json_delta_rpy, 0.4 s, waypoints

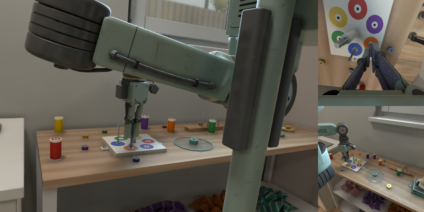R 533 138 66, 0 0 -100, -98 -17 0, 3. Base. Camera -125 406 280, 87 -47 -18, -46 -88 9

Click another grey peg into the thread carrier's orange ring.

{"arm": {"position": {"x": -0.1, "y": -0.4, "z": -15.6}, "rotation": {"roll": -0.1, "pitch": -0.1, "yaw": 0.0}, "grip": 0.00}, "base": {"forward": -0.1, "left": -0.2, "turn_left": 0.0}}
